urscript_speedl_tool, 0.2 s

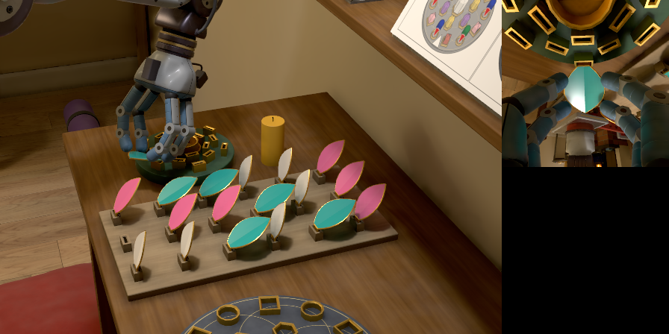R -158 611 1051, -28 87 -40, 81 -1 -58, 34, tips 19 -26 146, 18 25 146, -18 25 147, -18 -25 147. Base. Camera 678, 0 52 85, 100 0 0

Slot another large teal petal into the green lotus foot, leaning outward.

speedl(in_tool([0.001, 0.002, -0.011, 0.00, 0.00, 0.00]), a=5)
rq_move(179)
set_thumb([0.000, 0.000, 0.000])
set_index([0.000, 0.000, 0.000])
set_middle([0.000, 0.000, 0.000])
set_ring([0.000, 0.000, 0.000])
set_base([0.000, 0.000, 0.00])
